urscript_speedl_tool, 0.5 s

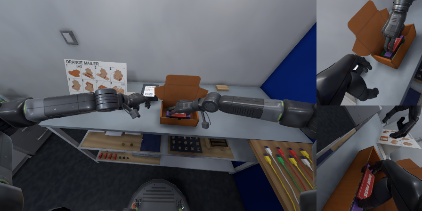R 128 504 409, -1 91 42, -99 -6 10, 84, tips 14 -2 124, 24 100 125, 6 95 126, -10 43 56, -22 42 51. L -80 421 361, 11 98 15, -58 18 -80, 52, tips 15 -13 124, 24 -80 125, 6 -80 125, -10 -40 66, -21 -39 60. Base. Head 1 45. Camera 1402, 0 73 69, 100 0 0

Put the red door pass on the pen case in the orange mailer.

speedl(in_tool([0.001, -0.001, 0.001, 0.00, 0.00, 0.00]), a=5) # right
rq_move(26) # right
set_thumb([-0.003, -0.040, -0.002]) # right
set_index([0.004, 0.031, -0.004]) # right
set_middle([0.000, 0.008, 0.000]) # right
set_ring([0.000, 0.000, 0.000]) # right
set_little([0.000, 0.000, 0.000]) # right
speedl(in_tool([0.000, 0.001, 0.000, 0.00, 0.00, 0.00]), a=5) # left
rq_move(115) # left
set_thumb([0.000, 0.000, 0.000]) # left
set_index([0.000, 0.000, 0.000]) # left
set_middle([0.000, 0.000, 0.000]) # left
set_ring([0.000, 0.000, 0.000]) # left
set_little([0.000, 0.000, 0.000]) # left
set_base([0.000, 0.000, 0.000])
set_head([0.00, 0.00])
